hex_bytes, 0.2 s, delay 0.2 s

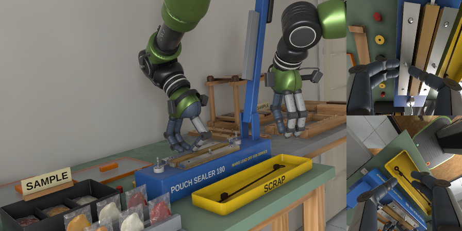R 244 190 807, 0 100 0, 20 0 -98, 28, tips 0 -23 145, 12 22 146, -12 22 146. L 19 231 820, 5 100 -2, 66 -5 -75, 16, tips 0 16 127, 12 -17 131, -12 -17 131. Base. Camera 292, -1 17 99, 100 9 0

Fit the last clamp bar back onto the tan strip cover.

800800800800800800C5E80080080080080080080080080080B7FF78280F8177E4D7980080C803800800800800800800800800800
